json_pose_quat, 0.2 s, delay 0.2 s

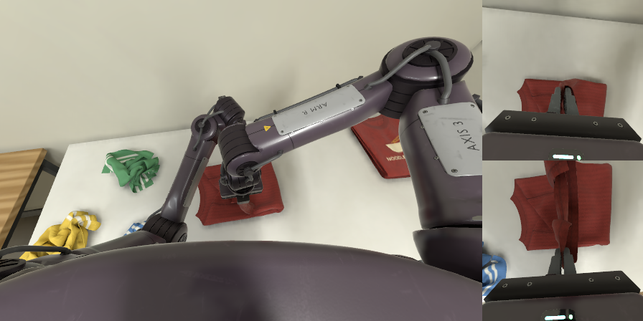R 335 3 977, 14 2 -99, 17 -98 0, 4. L 543 42 979, 27 5 -96, 18 -98 0, 7. Base. Head 0 58. Camera 125 0 1522, 53 0 -85, 0 -100 0
{"right": {"position": [0.335, 0.003, 0.977], "rotation": [0.005, -0.994, -0.087, -0.071], "gripper": 0.004}, "left": {"position": [0.543, 0.042, 0.979], "rotation": [0.013, -0.986, -0.088, -0.138], "gripper": 0.007}, "base": [0.000, 0.000, 0.000], "head": [0.000, 1.012]}

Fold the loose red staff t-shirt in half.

{"right": {"position": [0.331, 0.023, 0.958], "rotation": [0.006, -0.994, -0.087, -0.062], "gripper": 0.000}, "left": {"position": [0.537, 0.062, 0.960], "rotation": [0.000, -0.988, -0.086, -0.129], "gripper": 0.006}, "head": [-0.001, 1.012]}
